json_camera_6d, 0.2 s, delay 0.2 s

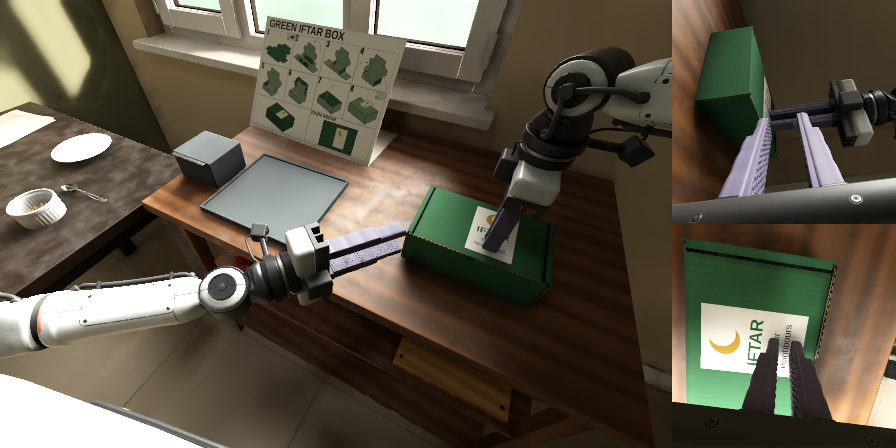R 267 27 506, 0 68 73, -48 64 -60, 12. L 91 24 474, 92 -27 28, 1 -69 -72, 30. Base. Head 17 47. Camera 479, 0 -68 -73
{"right": {"position": [0.267, 0.027, 0.506], "rotation": [0.875, 0.355, -0.329, -0.485, 0.637, -0.600], "gripper": 0.012}, "left": {"position": [0.091, 0.024, 0.474], "rotation": [-0.387, -0.669, 0.635, 0.012, -0.692, -0.722], "gripper": 0.030}, "base": [0.000, 0.000, 0.000], "head": [0.294, 0.820]}

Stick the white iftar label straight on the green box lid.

{"right": {"position": [0.267, 0.023, 0.502], "rotation": [0.875, 0.355, -0.329, -0.484, 0.636, -0.600], "gripper": 0.040}, "left": {"position": [0.079, 0.024, 0.476], "rotation": [-0.330, -0.686, 0.648, -0.005, -0.686, -0.728], "gripper": 0.030}, "base": [0.000, 0.000, 0.000], "head": [0.294, 0.820]}
